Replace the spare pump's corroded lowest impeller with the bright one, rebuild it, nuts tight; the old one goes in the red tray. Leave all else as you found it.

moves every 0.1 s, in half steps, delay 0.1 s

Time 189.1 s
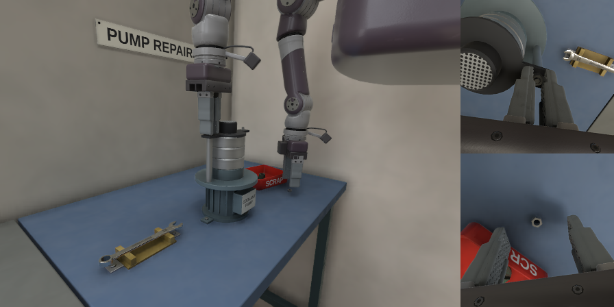C513 R548564424500600500505500400066e543437430 L488520377500600500441500419012e504399354

L501498497500620500500
L501498497500618500500
L501498497502618499500
L501498497502618499500
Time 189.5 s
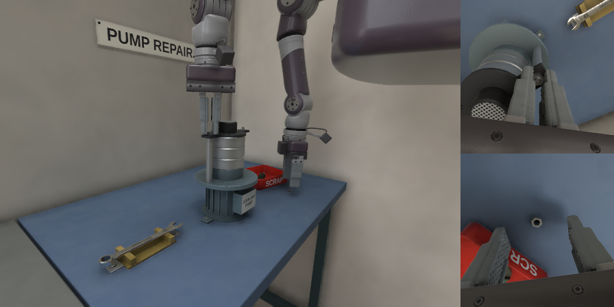C513 R548564424500600500505500400066e543437430 L489521377500600500400500494012e504399354

L501498497500618500500
L501498497500618500500
L501498497500620500500
L501498497500620500500
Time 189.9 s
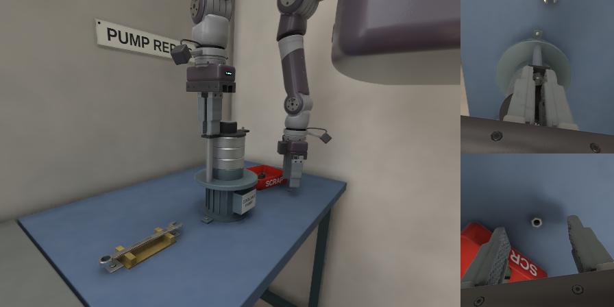C513 R548564424500600500505500400066e543437430 L489521377500600500432500574012e505399354

L501498497500620500500
L501498497500618500500
L501498497500610500500
L501498497500570500500
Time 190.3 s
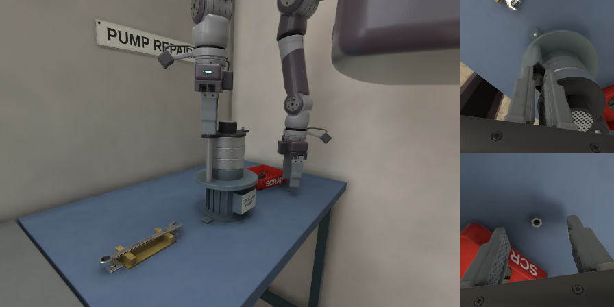C513 R548564424500600500505500400066e543437430 L489521377499600500515500599012e505399354

hold
hold
L501498497499502498500
hold
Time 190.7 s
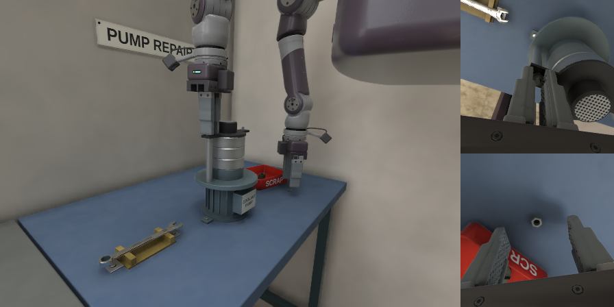C513 R548564424500600500505500400066e543437430 L489521377499600501544500590012e505399354

hold
R502498499500500500460
hold
R501498497
